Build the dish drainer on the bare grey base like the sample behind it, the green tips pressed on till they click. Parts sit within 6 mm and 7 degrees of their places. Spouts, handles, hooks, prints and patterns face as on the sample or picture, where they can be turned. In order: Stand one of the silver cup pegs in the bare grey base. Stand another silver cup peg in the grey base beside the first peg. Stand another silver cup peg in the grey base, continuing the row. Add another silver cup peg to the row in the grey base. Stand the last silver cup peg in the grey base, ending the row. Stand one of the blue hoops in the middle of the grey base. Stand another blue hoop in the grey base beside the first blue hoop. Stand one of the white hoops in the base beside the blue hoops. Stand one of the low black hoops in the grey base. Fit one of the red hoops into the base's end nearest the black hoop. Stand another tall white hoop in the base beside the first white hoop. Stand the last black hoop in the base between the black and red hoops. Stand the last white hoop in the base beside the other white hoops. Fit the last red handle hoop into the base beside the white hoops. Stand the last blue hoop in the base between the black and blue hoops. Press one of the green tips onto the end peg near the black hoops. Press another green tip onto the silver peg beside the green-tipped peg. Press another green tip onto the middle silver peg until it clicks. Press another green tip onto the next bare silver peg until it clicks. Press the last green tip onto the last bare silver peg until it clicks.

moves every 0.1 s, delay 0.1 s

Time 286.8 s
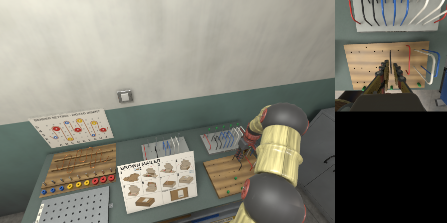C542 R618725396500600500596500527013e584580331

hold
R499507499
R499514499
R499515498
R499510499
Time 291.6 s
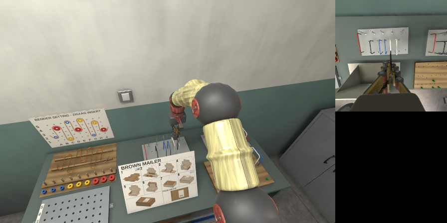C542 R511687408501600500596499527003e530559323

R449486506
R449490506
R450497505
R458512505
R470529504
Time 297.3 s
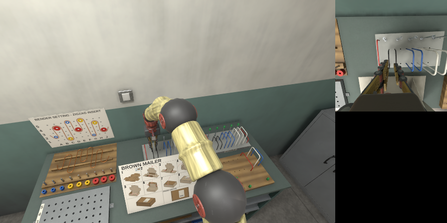C542 R479714410500600501596500527017e513578334

R553490497
R555496496
R554497496
R554497495
R554497496
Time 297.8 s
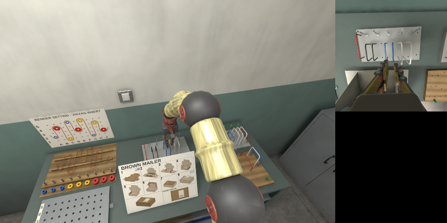C542 R506709409500600500596500527017e527571332

R554498496
R554498496
R554497496
R554498495
R553498496
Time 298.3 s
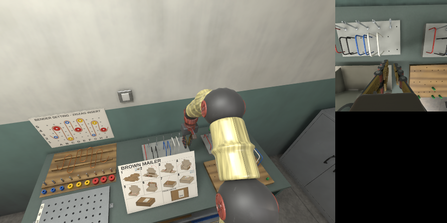C542 R535708408499600500596500527017e541568331

R553497496
R553497496
R553497496
R552497496
R552497496
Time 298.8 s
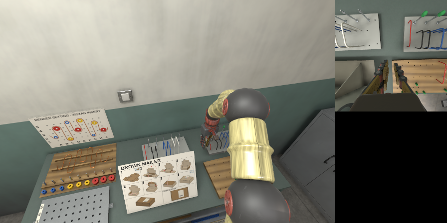C542 R564708407499600500596501527017e555568330

R552498496
R552498495
R552498495
R552497496
R551497496
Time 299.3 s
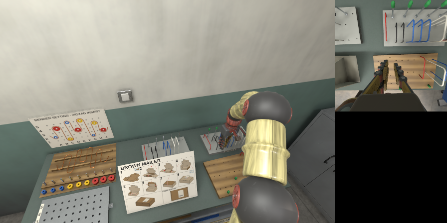C542 R592708405499600500596501527017e569570330

R552497496
R552498495
R551498495
R551497496
R550498496
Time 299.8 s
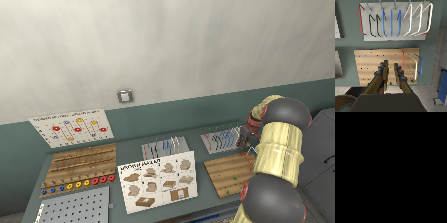C542 R621707404499600500596501527017e583575330

R543501496
R535502496
R523504497
R513504498
R505502498
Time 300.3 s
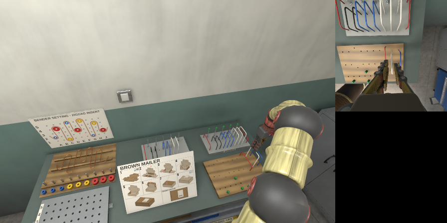C542 R642709403500600500596501527017e594582330

hold
hold
hold
hold
hold
R498498499
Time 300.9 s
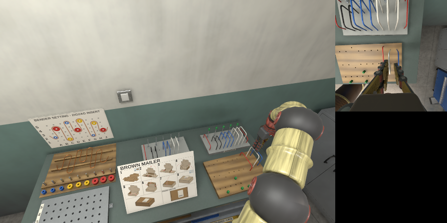C542 R644710403500600500596500527017e595583330

R497498498
hold
hold
hold
R499506498
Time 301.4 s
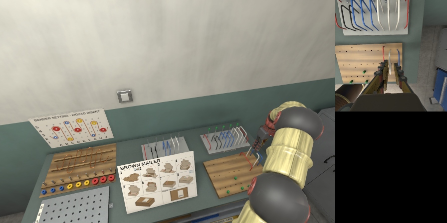C542 R643710403500600500596500527017e595583330

R499514497
R499515497
R500510499
hold
R499500498
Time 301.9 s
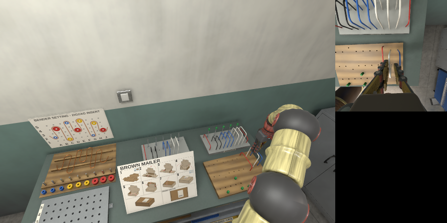C542 R643717403500600500596500527017e596586331

hold
hold
R499498499500500500483
hold
hold
hold
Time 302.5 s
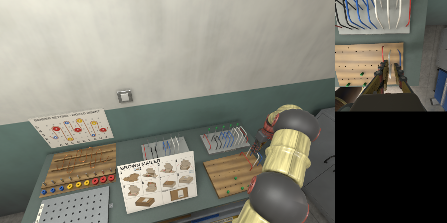C542 R643717403500600500596500527017e596586332

hold
hold
hold
hold
hold
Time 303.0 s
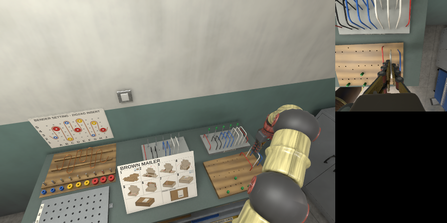C542 R643717403500600500596500527003e596586331

hold
hold
hold
R499487498
R499475498
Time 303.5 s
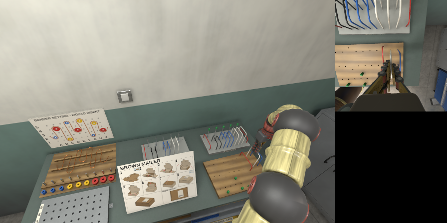C542 R643716403500600500596500527003e596586331

R500459499
R499451499
R499444500
R494445500
R479455503
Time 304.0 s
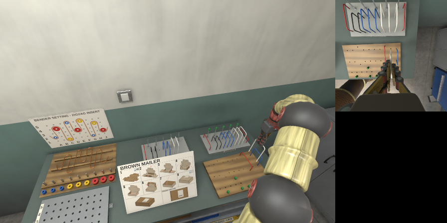C542 R643693403500600500596500527003e592575326

R462468507
R450486510
R446497511
R446505510
R447506510
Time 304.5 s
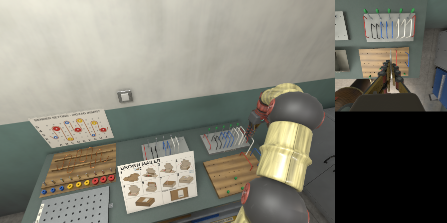C542 R620683408501600500596499527003e581566324

R446506509
R446506509
R446506510
R445506510
R446506511
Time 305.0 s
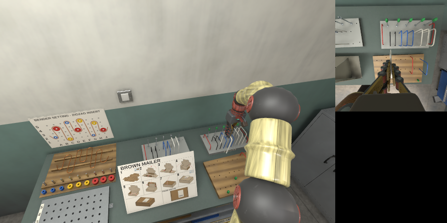C542 R592688413501600500596499527003e568564327

R446506510
R446507510
R446507510
R446506510
R446506510
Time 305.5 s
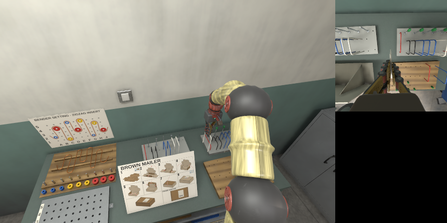C542 R563693419501600499596499527003e555566331

R446506510
R446507510
R448510510
R451515509
R461520506
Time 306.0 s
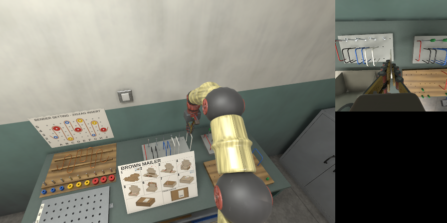C542 R534698424501600499596499527003e542571336

R472523504
R486521501
R495515500
R500507499
hold
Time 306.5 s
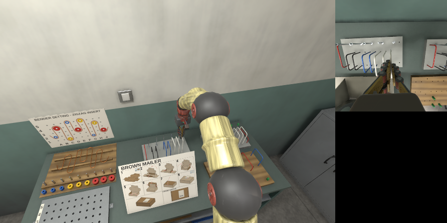C542 R523709426500600500596500527003e535578341

hold
R501498499
hold
hold
R501498499
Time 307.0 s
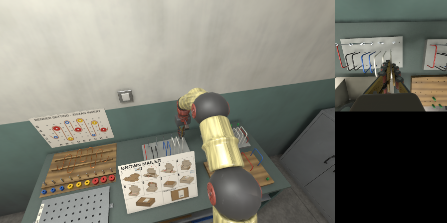C542 R523709426500600500596500527003e535579341

R502498499
hold
hold
hold
R501500495
R503501491
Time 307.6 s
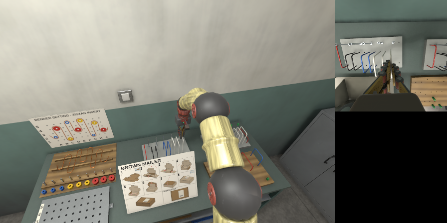C542 R524709426500600500596500527003e535579341

R503501491
R502501495
R501503497
R500505498
R500505499
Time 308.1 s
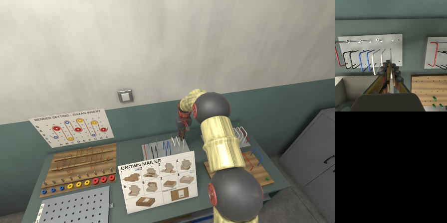C542 R525711424500600500596500527003e535578341

R500505498
hold
hold
Re498504509
hold
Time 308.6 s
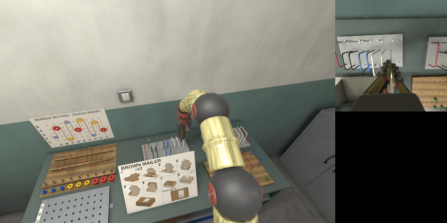C542 R525713424500600500596500527003e535579341

hold
R501505498
R501509497
R501511496
R501513496
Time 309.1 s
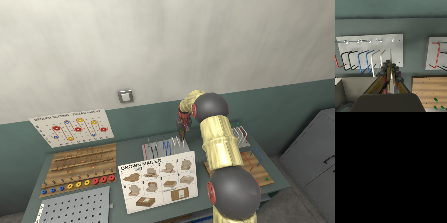C542 R525714425500600500596500527003e535580343

R501514496
R501514495
R501511495
hold
hold
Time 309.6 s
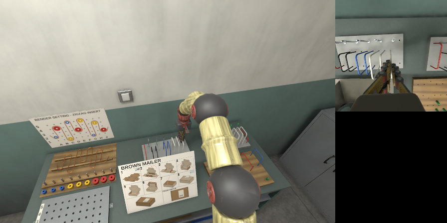C542 R525717425500600501596500527003e535581344

R501502497499500500510
R500498498499500500507
R500497498
hold
hold
hold
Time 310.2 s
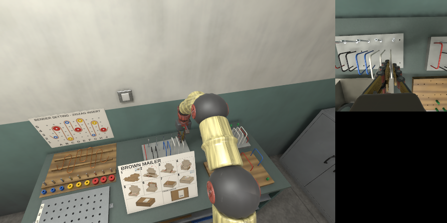C542 R525717424500600500596500527013e535581342

hold
R501498499
hold
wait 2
R500488499500500500487
R498477499
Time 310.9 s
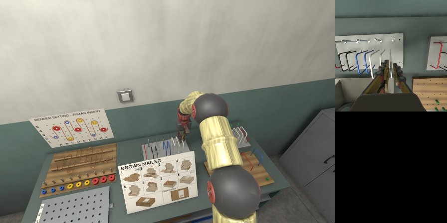C542 R525716424500600500596500527013e535581343

R489468496
R477470492
R463484489
R453503486
R450516486
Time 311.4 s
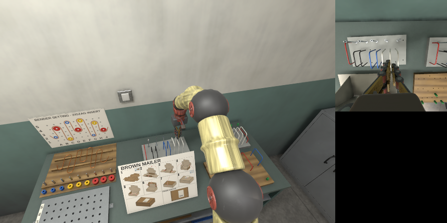C542 R515704421500600500596500527000e530574338

R451519487
R454521486
R457523486
R465524489
R475523492
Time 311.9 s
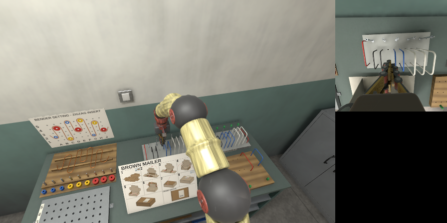C542 R490716414501600500596499527000e517579337

R487519495
R495514497
R500507498
hold
hold
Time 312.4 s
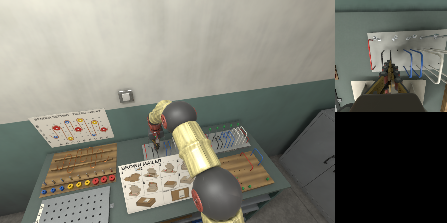C542 R482725411500600500596500527000e512586339

hold
R501505498
R502511498
R502513497
R502509498
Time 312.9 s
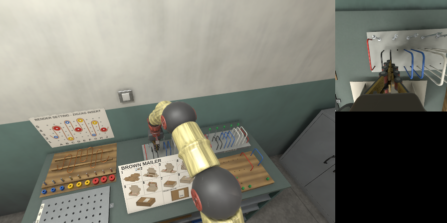C542 R482728411500600500596500527000e512587340

R502512497
R502515497
R502516497
hold
hold
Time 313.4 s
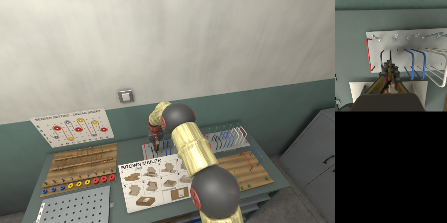C542 R481729413500600500596500527000e510589343

R503518496
R503521495
hold
hold
R504525494
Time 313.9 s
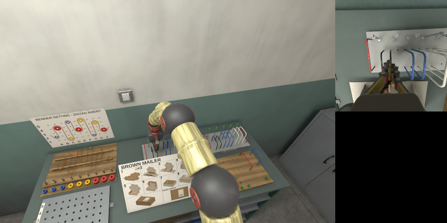C541 R481729414500600500596500527000e510590344

R504527493
R504528493
hold
hold
R503519495
R503510497
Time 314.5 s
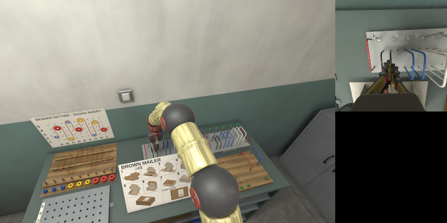C541 R481729414500600500596500527000e510590345

R502501499
R501493501
R501492500
R502492498
hold
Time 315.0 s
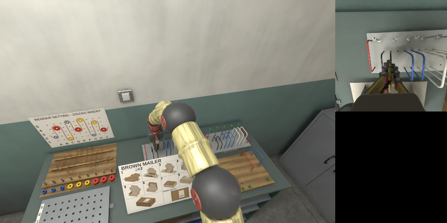C542 R482727411500600500596500527000e512587340

hold
hold
hold
R501500500
hold
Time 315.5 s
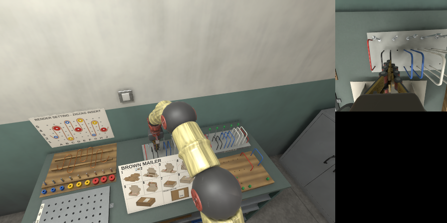C542 R482727412500600500596500527000e512587340

hold
hold
R502488499500500500514
R501477500
R501463500
R504455498
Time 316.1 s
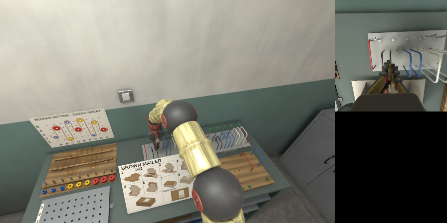C542 R482722412500600500596500527000e513584338

R516454498
R531463497
R545479496
R552494495
R554503495
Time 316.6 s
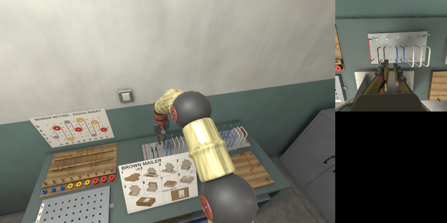C542 R494703411500600500596500527014e521570332

R553506495
R553507494
R554507494
R554507493
R554507493
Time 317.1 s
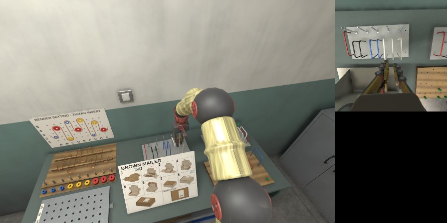C542 R522707409500600500596500527014e535568331

R553506494
R553507495
R553507494
R553508493
R553507494
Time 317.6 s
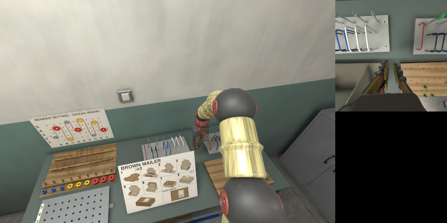C542 R551712407499600500596501527014e549569332

R552507494
R552506494
R552507494
R552507494
R552506494
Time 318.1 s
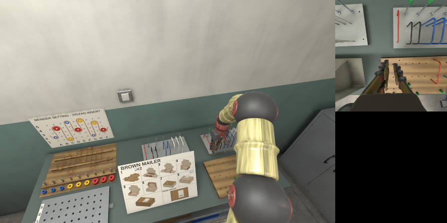C542 R579717405499600499596501527014e564573333

R552506494
R551506494
R551507493
R551507494
R551508494
